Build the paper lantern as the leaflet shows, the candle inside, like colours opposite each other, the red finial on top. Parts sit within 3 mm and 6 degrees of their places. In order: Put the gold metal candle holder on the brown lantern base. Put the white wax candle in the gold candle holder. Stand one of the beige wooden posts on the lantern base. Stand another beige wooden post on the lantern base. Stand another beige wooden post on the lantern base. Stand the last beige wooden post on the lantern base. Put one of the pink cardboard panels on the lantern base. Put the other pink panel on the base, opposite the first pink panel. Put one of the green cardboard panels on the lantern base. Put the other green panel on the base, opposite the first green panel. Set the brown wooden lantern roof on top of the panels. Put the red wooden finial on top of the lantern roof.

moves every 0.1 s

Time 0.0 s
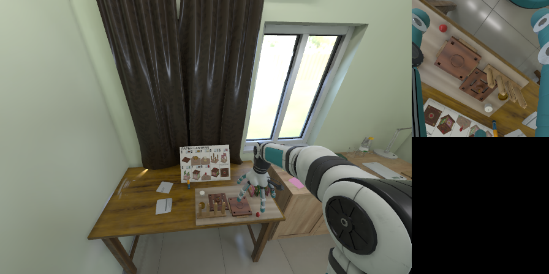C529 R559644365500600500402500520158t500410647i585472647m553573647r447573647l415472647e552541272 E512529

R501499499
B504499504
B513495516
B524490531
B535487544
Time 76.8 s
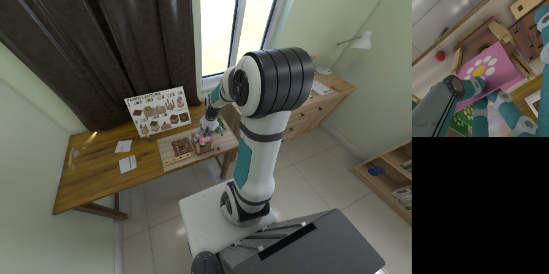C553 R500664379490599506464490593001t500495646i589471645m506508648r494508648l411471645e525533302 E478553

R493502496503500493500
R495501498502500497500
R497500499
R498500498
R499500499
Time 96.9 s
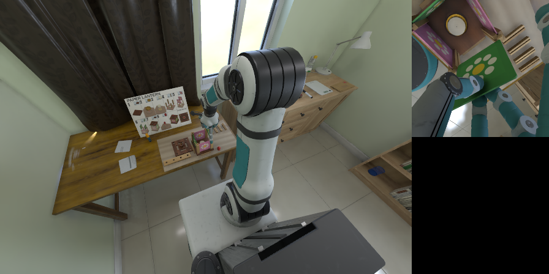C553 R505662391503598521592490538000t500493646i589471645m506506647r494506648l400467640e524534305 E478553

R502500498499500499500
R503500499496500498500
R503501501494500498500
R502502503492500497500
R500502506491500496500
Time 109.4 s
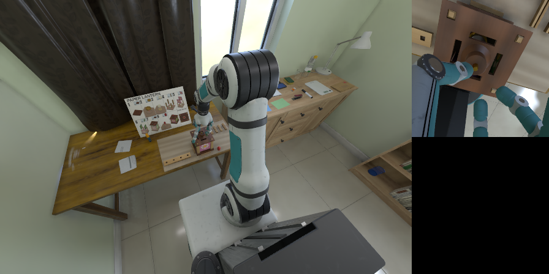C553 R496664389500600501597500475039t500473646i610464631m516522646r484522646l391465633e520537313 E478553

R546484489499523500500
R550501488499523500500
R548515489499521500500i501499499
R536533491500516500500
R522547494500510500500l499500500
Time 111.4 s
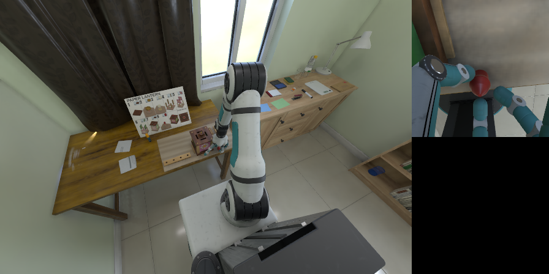C553 R522709383500600500578500437033t500476645i611464630m514520646r485520645l388464630e526555339 E478553

R500505500t500501500i500499500m499499500r501499500l499500499
Rt500505498i497501503m497496498r503496498l502501502
Rt500498501i501500499m502502501r499501501l498499498
Rl496499497
Rt500497502m502502502r498502502l497499497
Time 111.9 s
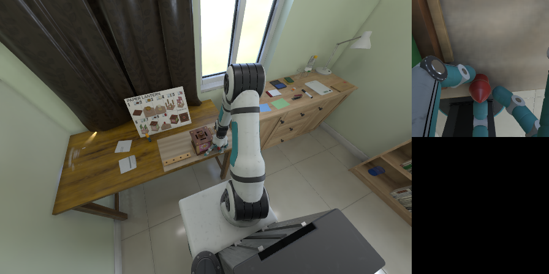C553 R522711383500600500578500437033t500475646i611464631m514520646r485520646l389464631e526556340 E478553

Rt500503501m498497501r502497501
Rt500508500m495493500r505494500
Rt500508500m497496500r505494500
Rt500505500m497495500r504495500
Rt500501500m499499500r501499500
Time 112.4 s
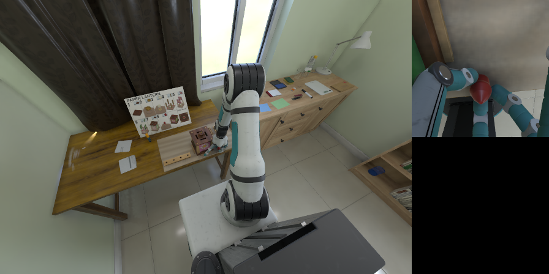C553 R522711383500600501578500437022t500482647i610464632m512516647r489516647l388463629e526556340 E478553

Rt500504497i502499498m497495497r503496497l502501501
Rt500509494i499500501m494493495r505492494l506502505
R501497499t500512493i495501504m493491494r507490494l506502505
R501488499i493502506m494492495r506492495l506502505
R500475499i493502506l506502505
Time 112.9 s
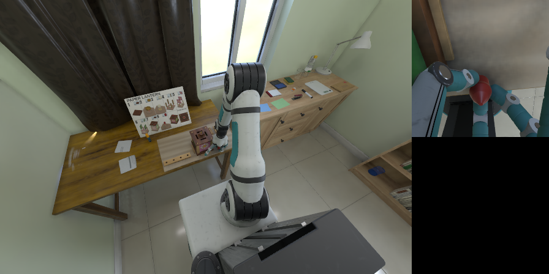C553 R522709383500600500578500437017t500484645i606465635m510514646r490514646l393465634e526554338 E478553

R500459500i494502505l506502504
R501446499l506502504
R500440499l506502504
R497440500l507502504
R487443503r505492495l507502504
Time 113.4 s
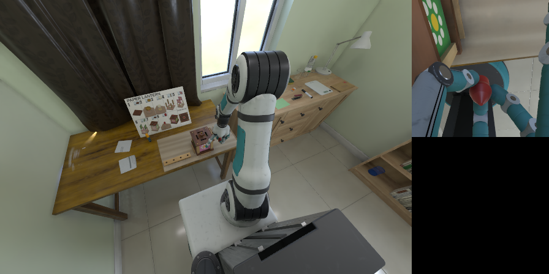C553 R522681383500600501578500437017t500484645i600467640m510514646r490514646l402468640e527539318 E478553

R475450506l507502504
R459467510
R448484512l505502503
R448496513
R457501510
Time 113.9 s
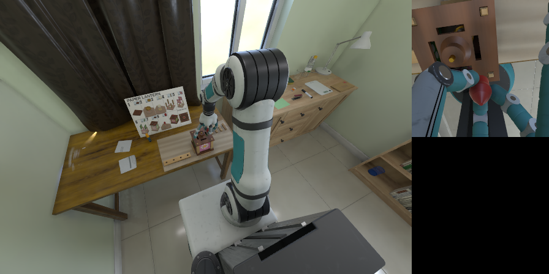C553 R500666389501600500578500437017t500484645i600467640m510514646r490514646l410471645e521538313 E478553

R474505506
R489508502
R497506500
hold
hold
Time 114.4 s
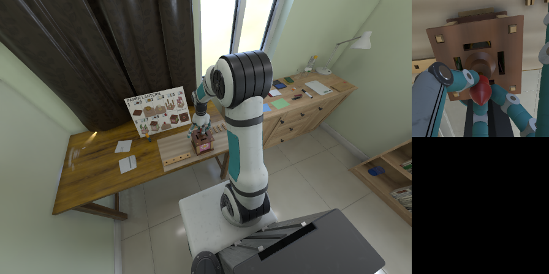C553 R492668390500600500578500437017t500484645i600467640m510514646r490514646l411471645e517540317 E478553

hold
R501501500
R501502500500500498500
R500503499500500497500
R500504499
R501504499
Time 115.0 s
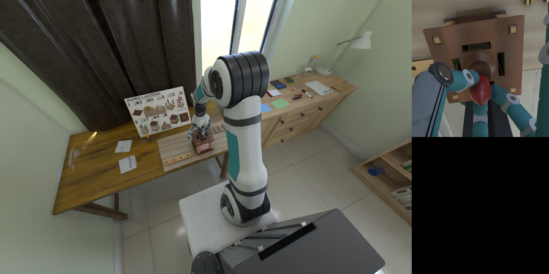C553 R492670390503600500578498437017t500484645i600467640m510514646r490514646l411471645e516541318 E478553

R501503500
R501503500
R501504499
R501504499
R501504499
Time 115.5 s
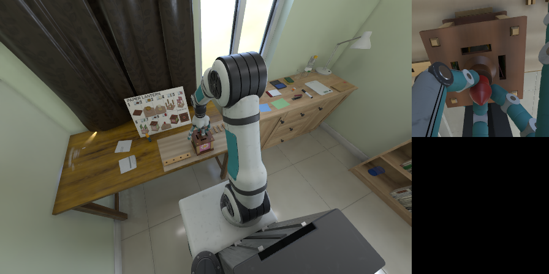C553 R492673390503600500578498437017t500484645i600467640m510514646r490514646l411471645e516541319 E478553

R501503499
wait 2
Rt500505498m497496498r503496498
Rt500501500m499500500r500499500
Rt500499500m500501500r500501500
Rm501501500r499501500
Rt500499499
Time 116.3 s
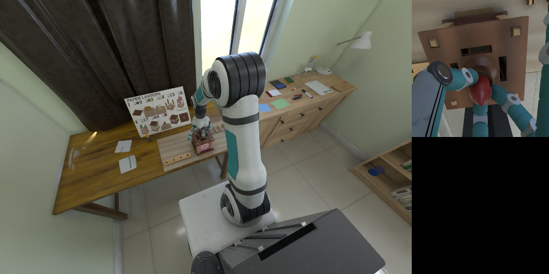C553 R492674390503600500578498437021t500482645i600467640m511515646r489515646l411471645e516542320 E478553

Rm501501500r499501500
Rt500495500i501500499m503504500r497504500l498499499
Rt500492501i506498495m504506500r496506500l488496493
R501499500i510497492l482494489
Rm503504501r497504501l482494488
Ri507498494l488496491
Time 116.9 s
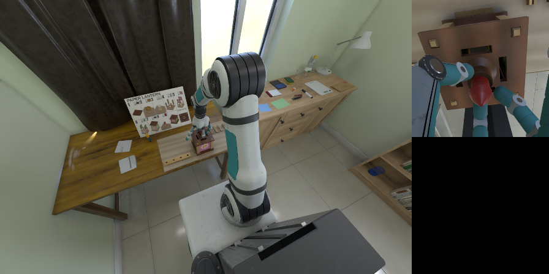C553 R492674390503600500578498437035t500474646i608465634m515520646r485520646l396466636e516542320 E478553

Ri504499496l492497493
R501495499i503499497
R501487499
R501475500
R501463501l499500499
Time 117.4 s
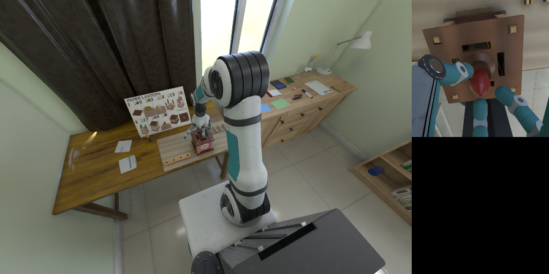C553 R492668390503600500578498437037t500474646i612464630m516521647r484521647l388463630e517540317 E478553

R499457509
R495458522
R493466531
R493476534
R494484529
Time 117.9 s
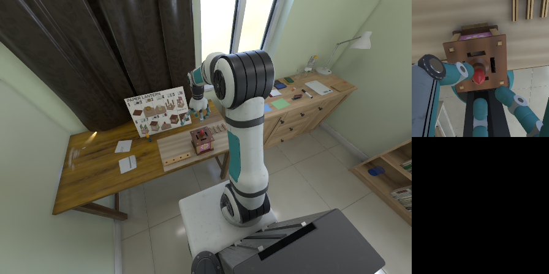C553 R489650401503600500578498437037t500474646i612464630m516521647r484521647l388463629e517540317 E478553

R496490520
R498494510
R500497503
hold
hold
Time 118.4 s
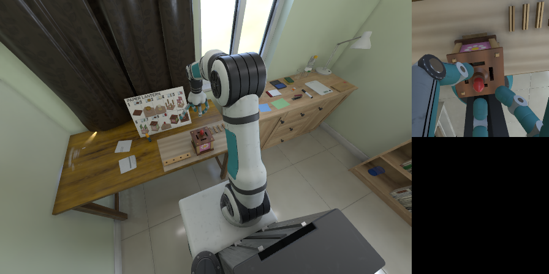C553 R487646408503600500578498437037t500474646i612464630m516521647r484521647l388463629e516542320 E478553

hold
hold
hold
hold
hold
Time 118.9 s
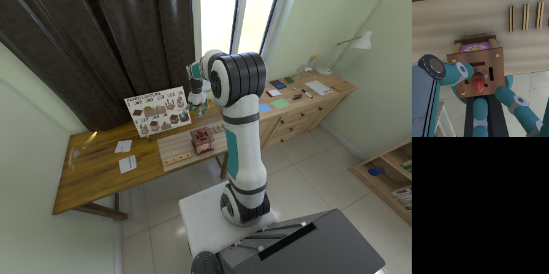C553 R487646408503600500578498437037t500474646i612464630m516521647r484521647l388463629e516542320 E478553

R501499500
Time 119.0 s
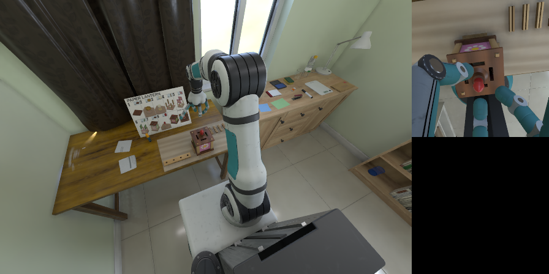C553 R487646408503600500578498437037t500474646i612464630m516521647r484521647l388463629e516542320 E478553

done
